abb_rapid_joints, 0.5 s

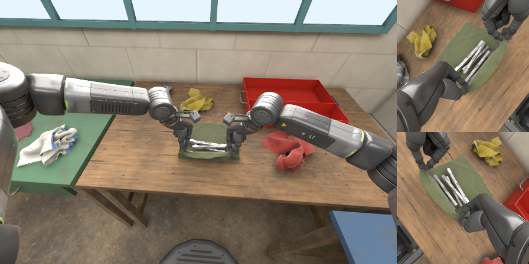R joints 72 38 -77 101 -110 75 -139, 450 -96 868, -39 1 -92, 85 40 -36, 0, tips 16 42 122, 17 56 124, 7 45 63, -10 43 56, -22 42 51. L joints 101 32 -116 100 86 -50 50, 457 84 869, -37 0 -93, -86 38 34, 0, tips 14 -37 125, 17 -49 125, 6 -45 63, -10 -43 56, -22 -42 51. Torso joints 285. Base. Head 4 46. Camera 96 5 1373, 66 5 -75, 7 -100 0
T_ROB_R: MoveAbsJ [71.6,37.5,-76.6,101.2,-109.6,75.4,-138.9], vmax, fine, tool0;
T_ROB_R: g_MoveTo 0.0;
T_ROB_R: Set_thumb [16.0,42.4,122.1];
T_ROB_R: Set_index [16.8,56.0,123.9];
T_ROB_R: Set_middle [6.7,44.9,62.8];
T_ROB_R: Set_ring [-9.9,43.0,56.2];
T_ROB_R: Set_little [-22.0,42.0,50.9];
T_ROB_L: MoveAbsJ [101.3,32.4,-116.2,99.9,86.1,-50.3,49.6], vmax, fine, tool0;
T_ROB_L: g_MoveTo 0.0;
T_ROB_L: Set_thumb [14.3,-36.6,124.7];
T_ROB_L: Set_index [16.9,-49.3,125.0];
T_ROB_L: Set_middle [6.3,-44.8,63.1];
T_ROB_L: Set_ring [-10.4,-43.0,55.7];
T_ROB_L: Set_little [-22.0,-42.0,51.0];
Set_torso [285.3];
Set_base [0.0,0.0,0.0];
Set_head [4.0,46.0];

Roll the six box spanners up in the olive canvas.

T_ROB_R: MoveAbsJ [73.7,28.7,-75.6,78.6,-95.9,82.4,-151.7], vmax, fine, tool0;
T_ROB_R: Set_thumb [20.1,74.3,104.0];
T_ROB_R: Set_index [22.7,24.0,104.8];
T_ROB_R: Set_middle [6.7,44.7,63.4];
T_ROB_R: Set_ring [-10.0,42.5,56.0];
T_ROB_R: Set_little [-21.7,42.1,50.8];
T_ROB_L: MoveAbsJ [94.9,25.4,-110.3,77.4,106.8,-62.1,28.6], vmax, fine, tool0;
T_ROB_L: Set_thumb [21.1,-77.1,102.3];
T_ROB_L: Set_index [25.8,-12.3,100.2];
T_ROB_L: Set_middle [6.3,-44.5,63.1];
T_ROB_L: Set_ring [-10.6,-43.4,55.5];
T_ROB_L: Set_little [-21.4,-41.2,51.3];
Set_base [0.0,0.1,0.0];
Set_head [4.1,46.1];
